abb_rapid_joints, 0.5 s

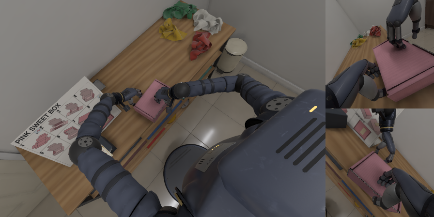R joints 37 34 -59 116 28 -77 41, 467 -73 944, -5 -3 -100, 90 42 -6, 38, tips 15 20 124, 21 72 125, 4 73 125, -13 75 122, -27 77 109. L joints 83 16 -126 56 -15 37 104, 593 28 907, -14 -15 -98, -29 95 -11, 40, tips 15 -19 124, 21 -74 125, 4 -74 125, -12 -75 121, -28 -77 109. Torso joints 808. Base. Camera 182 123 1749, 30 -20 -93, -63 -77 -4
T_ROB_R: MoveAbsJ [37.1,34.2,-59.4,116.2,28.3,-76.8,40.5], vmax, fine, tool0;
T_ROB_R: g_MoveTo 38.3;
T_ROB_R: Set_thumb [14.9,19.5,124.4];
T_ROB_R: Set_index [20.7,72.3,125.0];
T_ROB_R: Set_middle [4.0,73.4,125.1];
T_ROB_R: Set_ring [-12.6,74.9,121.6];
T_ROB_R: Set_little [-27.2,76.7,109.1];
T_ROB_L: MoveAbsJ [82.8,16.0,-125.7,56.2,-15.2,37.4,104.4], vmax, fine, tool0;
T_ROB_L: g_MoveTo 40.1;
T_ROB_L: Set_thumb [14.8,-19.2,124.3];
T_ROB_L: Set_index [20.7,-74.4,125.4];
T_ROB_L: Set_middle [4.1,-74.1,125.3];
T_ROB_L: Set_ring [-12.3,-75.1,121.4];
T_ROB_L: Set_little [-27.6,-77.2,109.4];
Set_torso [808.0];
Set_base [0.0,0.0,0.0];

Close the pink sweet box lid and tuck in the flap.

T_ROB_R: MoveAbsJ [40.9,35.5,-57.2,118.3,35.2,-79.6,36.5], vmax, fine, tool0;
T_ROB_R: g_MoveTo 41.1;
T_ROB_R: Set_thumb [14.9,19.3,124.4];
T_ROB_R: Set_index [20.9,75.4,125.8];
T_ROB_R: Set_middle [4.0,75.4,125.1];
T_ROB_R: Set_ring [-12.6,75.3,121.6];
T_ROB_R: Set_little [-27.3,76.8,109.1];
T_ROB_L: MoveAbsJ [91.4,23.5,-128.1,68.5,-16.1,35.3,108.3], vmax, fine, tool0;
T_ROB_L: g_MoveTo 0.0;
T_ROB_L: Set_thumb [19.0,-61.2,109.1];
T_ROB_L: Set_index [20.7,-52.0,119.3];
T_ROB_L: Set_middle [4.1,-61.7,122.1];
T_ROB_L: Set_ring [-12.3,-70.1,121.4];
T_ROB_L: Set_little [-27.6,-72.2,109.4];
